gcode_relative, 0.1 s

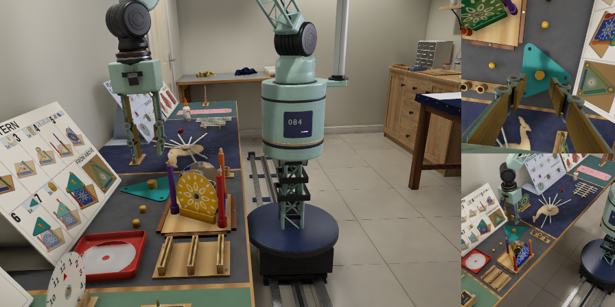R 641 -527 132, 1 2 -100, 0 -100 -2, 50. Camera 1536 -278 429, -94 -1 -34, 0 100 -4

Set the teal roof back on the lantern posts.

G91 G1 X0.0 Y-1.0 Z-18.0
